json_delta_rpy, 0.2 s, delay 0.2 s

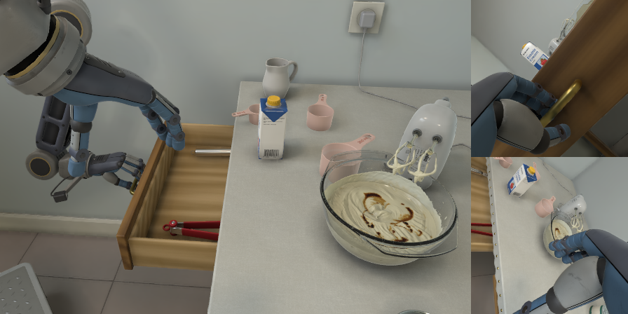R 440 -462 1003, 0 0 -100, 100 0 0, 81, tips 13 -10 103, 18 89 104, 3 90 105, -11 90 102. L 579 -111 649, 56 -49 -67, -50 44 -74, 15, tips 11 -25 103, 19 -53 105, 3 -53 105, -11 -53 102. Camera 325 -795 1237, 50 63 -59, 79 -61 1

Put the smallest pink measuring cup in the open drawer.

{"right": {"position": {"x": 13.9, "y": 1.2, "z": -5.1}, "rotation": {"roll": -0.4, "pitch": 0.1, "yaw": 0.0}, "grip": 0.62, "thumb": {"thumb_x": 0.2, "thumb_y": 8.3, "thumb_z": 0.3}, "index": {"index_x": -0.1, "index_y": -9.1, "index_z": 0.4}, "middle": {"middle_x": 0.1, "middle_y": -9.1, "middle_z": 0.1}, "ring": {"ring_x": 0.1, "ring_y": -8.4, "ring_z": 0.2}}, "left": {"position": {"x": -7.4, "y": 6.8, "z": 25.0}, "grip": 0.31, "middle": {"middle_x": 1.0, "middle_y": 0.2, "middle_z": 0.0}}}
